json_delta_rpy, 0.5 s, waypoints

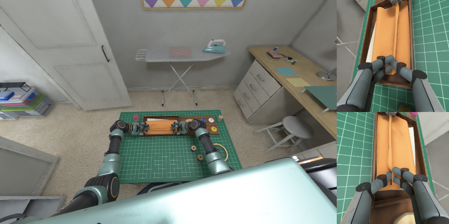R 521 -138 832, 44 52 -73, 89 -16 42, 0, tips 0 -9 145, 12 6 146, -12 5 147. L 557 57 833, 24 -64 -73, -89 16 -43, 0, tips 0 4 145, 12 -6 146, -12 -6 147. Base. Head -12 53. Camera 126 -16 1587, 59 -12 -80, -21 -98 0

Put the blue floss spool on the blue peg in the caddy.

{"right": {"position": {"x": -32.5, "y": 2.3, "z": 37.8}, "rotation": {"roll": -1.4, "pitch": -6.2, "yaw": 0.1}, "grip": 0.36, "thumb": {"thumb_x": 0.0, "thumb_y": -23.0, "thumb_z": 0.2}, "index": {"index_x": 0.0, "index_y": 24.6, "index_z": 0.0}, "middle": {"middle_x": 0.0, "middle_y": 25.5, "middle_z": -0.1}}, "left": {"position": {"x": -29.3, "y": 6.9, "z": 35.2}, "rotation": {"roll": -1.1, "pitch": -5.6, "yaw": 0.1}, "grip": 0.36, "thumb": {"thumb_x": 0.0, "thumb_y": 28.3, "thumb_z": 0.9}, "index": {"index_x": 0.0, "index_y": -25.6, "index_z": 1.4}, "middle": {"middle_x": 0.0, "middle_y": -24.6, "middle_z": -0.1}}, "head": {"pan": 0.2, "tilt": 0.0}}
